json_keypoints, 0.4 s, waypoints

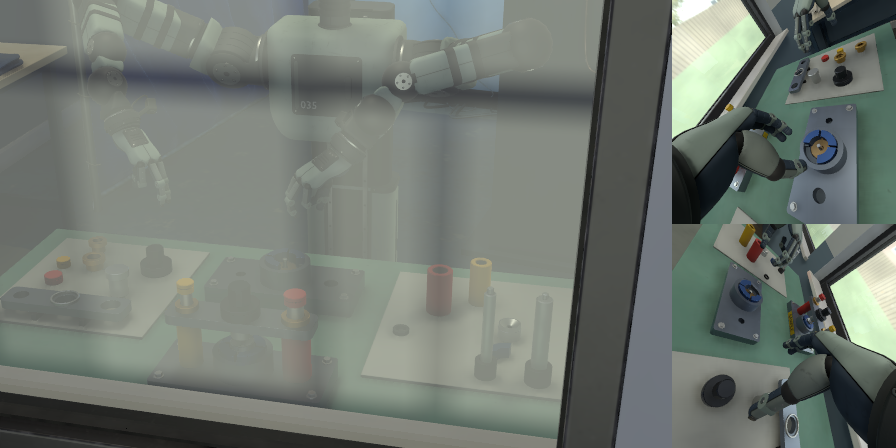R 449 -253 173, 0 0 -100, 59 80 0, 81, tips 13 -11 103, 20 89 104, 5 90 105, -8 34 55. L 446 40 167, -13 -20 -97, -72 70 -5, 38, tips 12 -14 105, 20 -64 106, 5 -64 106, -9 -34 56. Base. Camera 1944 450 844, -88 -21 -42, -23 97 -1
{"right": {"points": [449.6, -252.6, 293.5, 419.2, -293.3, 173.7, 479.0, -212.4, 173.3], "thumb": [12.6, -10.6, 103.2], "index": [19.7, 88.9, 104.3], "middle": [5.3, 89.6, 105.3], "ring": [-8.5, 33.9, 55.3]}, "left": {"points": [461.9, 64.1, 283.9, 425.5, 60.4, 166.0, 466.9, 20.2, 168.6], "thumb": [12.0, -13.9, 104.6], "index": [19.8, -64.2, 105.8], "middle": [5.4, -64.3, 105.9], "ring": [-8.6, -33.8, 55.6]}, "base": [0.0, 0.0, 0.000]}

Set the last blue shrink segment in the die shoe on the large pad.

{"right": {"points": [449.6, -252.0, 293.7, 419.3, -292.8, 173.9, 479.1, -211.9, 173.5], "thumb": [12.5, -10.3, 103.3], "index": [19.8, 89.0, 104.3], "ring": [-8.4, 33.9, 55.3]}, "left": {"points": [497.3, 175.9, 390.4, 467.1, 165.6, 271.2, 522.5, 148.0, 272.8], "thumb": [12.1, -13.6, 104.6], "index": [19.7, -64.3, 105.7], "middle": [5.4, -64.4, 105.8], "ring": [-8.7, -33.8, 55.6]}, "base": [0.0, -0.1, 0.000]}
